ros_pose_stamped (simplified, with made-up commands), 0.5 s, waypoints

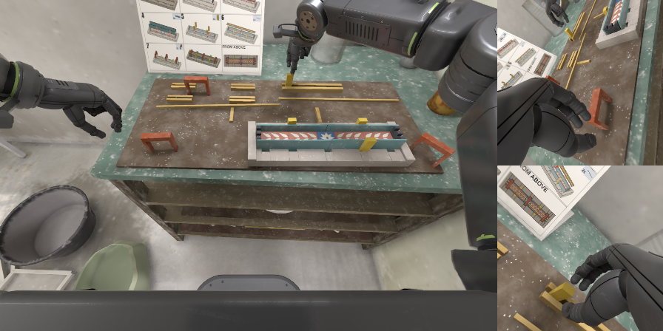R 697 -126 843, -2 0 -100, 100 -1 -2, 24, tips 13 21 105, 20 57 105, 5 58 105, -8 34 55, -18 32 50. L 412 281 881, 0 0 -100, -70 71 0, 15, tips 12 -25 105, 20 -53 106, 5 -53 105, -9 -34 55, -18 -33 50. Base. Head 0 56. Camera 124 1 1183, 56 0 -83, 0 -100 0
right_pose: {position: {x: 0.6970, y: -0.1256, z: 0.8434}, orientation: {x: -0.710, y: -0.704, z: 0.006, w: 0.005}}
right_gripper: {position: 0.0237}
right_thumb: {thumb_x: 0.0131, thumb_y: 0.0209, thumb_z: 0.1048}
right_index: {index_x: 0.0199, index_y: 0.0570, index_z: 0.1054}
right_middle: {middle_x: 0.0050, middle_y: 0.0575, middle_z: 0.1050}
right_ring: {ring_x: -0.0079, ring_y: 0.0338, ring_z: 0.0549}
right_little: {little_x: -0.0180, little_y: 0.0324, little_z: 0.0498}
left_pose: {position: {x: 0.4125, y: 0.2807, z: 0.8815}, orientation: {x: 0.381, y: -0.924, z: -0.001, w: 0.001}}
left_gripper: {position: 0.0152}
left_thumb: {thumb_x: 0.0125, thumb_y: -0.0254, thumb_z: 0.1048}
left_index: {index_x: 0.0201, index_y: -0.0533, index_z: 0.1058}
left_middle: {middle_x: 0.0053, middle_y: -0.0529, middle_z: 0.1052}
left_ring: {ring_x: -0.0086, ring_y: -0.0342, ring_z: 0.0551}
left_little: {little_x: -0.0183, little_y: -0.0326, little_z: 0.0501}
base: {forward: 0.0000, left: 0.0000, turn_left: 0.000}
head: {pan: 0.000, tilt: 0.978}

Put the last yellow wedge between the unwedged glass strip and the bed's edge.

right_pose: {position: {x: 0.7175, y: -0.1277, z: 0.8325}, orientation: {x: -0.712, y: -0.702, z: 0.000, w: 0.000}}
right_gripper: {position: 0.0241}
right_thumb: {thumb_x: 0.0131, thumb_y: 0.0209, thumb_z: 0.1047}
right_index: {index_x: 0.0199, index_y: 0.0567, index_z: 0.1054}
right_ring: {ring_x: -0.0079, ring_y: 0.0337, ring_z: 0.0543}
right_little: {little_x: -0.0177, little_y: 0.0325, little_z: 0.0493}
left_pose: {position: {x: 0.4124, y: 0.2805, z: 0.8812}, orientation: {x: 0.381, y: -0.925, z: -0.001, w: 0.001}}
left_thumb: {thumb_x: 0.0125, thumb_y: -0.0250, thumb_z: 0.1048}
left_index: {index_x: 0.0201, index_y: -0.0534, index_z: 0.1058}
left_middle: {middle_x: 0.0053, middle_y: -0.0534, middle_z: 0.1052}
left_ring: {ring_x: -0.0087, ring_y: -0.0343, ring_z: 0.0546}
left_little: {little_x: -0.0181, little_y: -0.0326, little_z: 0.0502}
